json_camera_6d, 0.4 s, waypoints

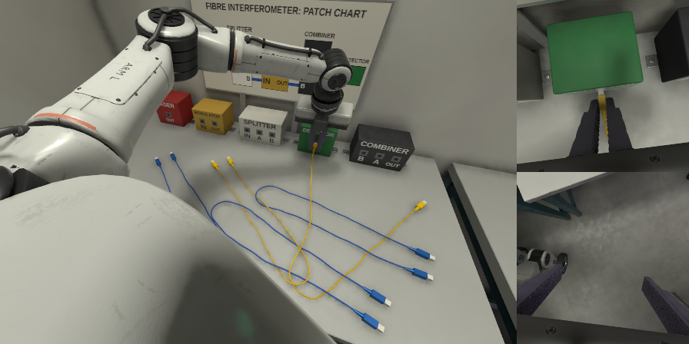R 534 379 -67, 0 71 71, 71 50 -50, 128. L 174 -81 642, 10 47 88, 95 23 -23, 11. Base. Head 45 45. Camera 453, 0 -71 -71
{"right": {"position": [0.534, 0.379, -0.067], "rotation": [0.708, -0.500, 0.498, 0.706, 0.502, -0.500], "gripper": 0.128}, "left": {"position": [0.174, -0.081, 0.642], "rotation": [0.306, -0.853, 0.422, 0.947, 0.226, -0.229], "gripper": 0.011}, "base": [0.000, 0.000, 0.000], "head": [0.787, 0.787]}

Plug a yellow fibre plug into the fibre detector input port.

{"right": {"position": [0.534, 0.378, -0.066], "rotation": [0.708, -0.499, 0.499, 0.706, 0.501, -0.500], "gripper": 0.128}, "left": {"position": [0.181, -0.094, 0.656], "rotation": [0.304, -0.857, 0.417, 0.947, 0.225, -0.230], "gripper": 0.000}, "base": [0.000, 0.000, 0.000], "head": [0.787, 0.787]}
